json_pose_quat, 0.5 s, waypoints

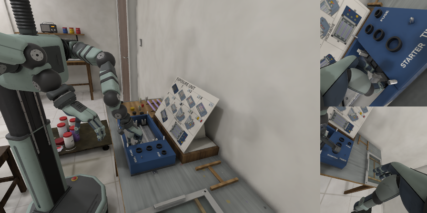R 442 -251 1058, 0 0 -100, 100 1 0, 81, tips 13 -8 104, 18 87 105, 3 87 105, -11 87 102. L 513 -15 849, -20 -5 -98, -85 -49 20, 13, tips 13 -20 104, 12 -56 105, 6 -37 53, -8 -36 47. Base. Camera 741 -670 1376, -14 90 -42, 98 17 4
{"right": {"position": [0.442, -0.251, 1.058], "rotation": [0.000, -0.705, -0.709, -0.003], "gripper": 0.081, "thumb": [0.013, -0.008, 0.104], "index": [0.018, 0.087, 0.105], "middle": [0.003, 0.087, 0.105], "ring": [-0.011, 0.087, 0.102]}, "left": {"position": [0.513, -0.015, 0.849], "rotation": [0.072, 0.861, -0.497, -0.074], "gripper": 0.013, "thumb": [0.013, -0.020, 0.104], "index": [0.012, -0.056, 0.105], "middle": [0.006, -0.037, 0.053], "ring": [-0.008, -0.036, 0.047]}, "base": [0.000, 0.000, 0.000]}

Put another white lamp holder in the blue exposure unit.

{"right": {"position": [0.443, -0.251, 1.058], "rotation": [-0.001, -0.705, -0.709, -0.002], "middle": [0.003, 0.088, 0.105]}, "left": {"position": [0.513, -0.016, 0.847], "rotation": [0.074, 0.861, -0.498, -0.073], "gripper": 0.019, "thumb": [0.013, -0.016, 0.104], "index": [0.012, -0.060, 0.105], "middle": [0.005, -0.037, 0.053], "ring": [-0.008, -0.035, 0.047]}}
